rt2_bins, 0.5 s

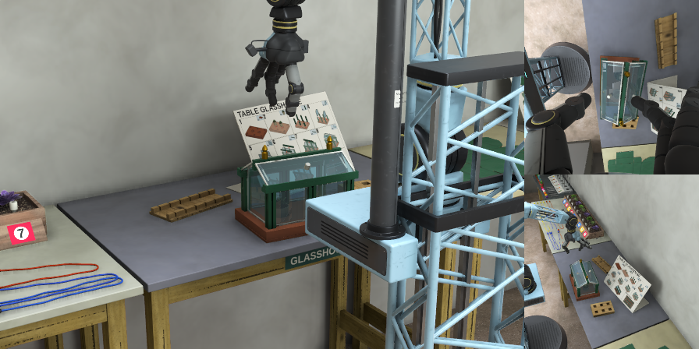R 460 120 352, 6 1 -100, 100 -6 6, 69, tips 0 -48 176, 30 123 159, 0 45 178, -30 125 157. Base. Camera -1212 1128 792, 83 -47 -31, -50 -87 -1

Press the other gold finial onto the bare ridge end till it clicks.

1 128 128 128 128 128 128 138 128 128 128 128 128 128 128 128 128 128 128 128 128 128 128
